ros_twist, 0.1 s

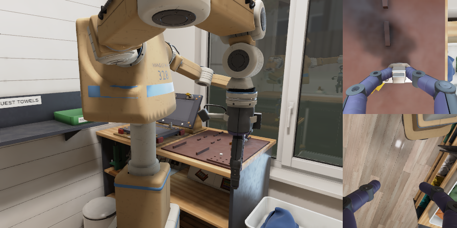R 323 -331 1091, 0 0 -100, 17 99 0, 61, tips 0 -39 146, 0 38 147. L 444 535 926, 13 19 -97, 86 -50 2, 15, tips 0 15 145, 0 -17 146. Base. Camera 272 -803 1310, -19 96 -19, 98 19 0

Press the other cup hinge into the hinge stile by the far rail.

right_twist: {linear: {x: 0.000, y: 0.000, z: 0.000}, angular: {x: 0.00, y: 0.00, z: 0.00}}
right_gripper: {position: 0.061}
right_thumb: {thumb_x: 0.000, thumb_y: 0.000, thumb_z: 0.000}
right_index: {index_x: 0.000, index_y: 0.000, index_z: 0.000}
left_twist: {linear: {x: -0.169, y: 0.046, z: 0.081}, angular: {x: 0.25, y: -0.31, z: -0.12}}
left_gripper: {position: 0.000}
left_thumb: {thumb_x: 0.000, thumb_y: 0.000, thumb_z: 0.000}
left_index: {index_x: 0.000, index_y: 0.000, index_z: 0.000}
cmd_vel: {linear: {x: 0.000, y: 0.000}, angular: {z: 0.00}}
